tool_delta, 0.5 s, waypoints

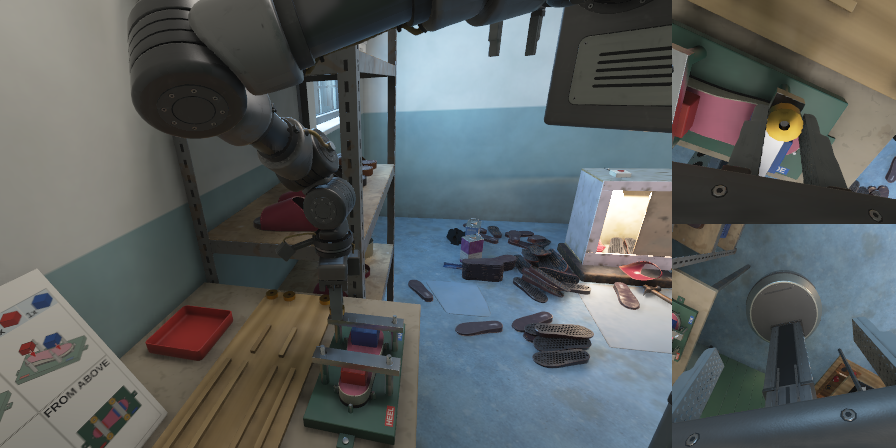R 382 -49 799, 0 100 0, 88 0 48, 110. L -19 385 518, 0 100 0, 4 0 100, 27. Base. Camera 488, -2 38 92, 100 6 0

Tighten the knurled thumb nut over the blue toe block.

R499500500 L500500500499500461515 B500500500
